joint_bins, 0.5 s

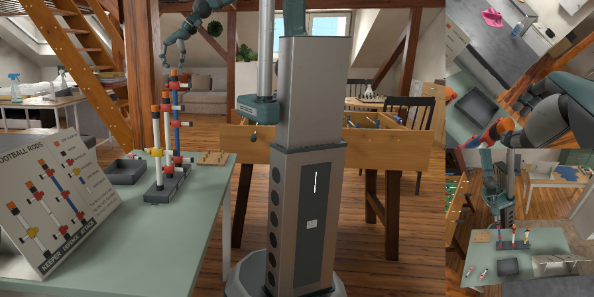R joints -70 -6 121 27 2, 204 433 454, -2 2 -100, 38 92 1, 35, tips 15 22 125, 21 72 126, 4 72 125. Torso joints 696. Base. Camera -1103 729 504, 90 -34 -28, -36 -93 0

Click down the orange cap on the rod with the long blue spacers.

128 129 126 131 120 74 128 134 128 128 123 128 128 124 128 128 128 128 128
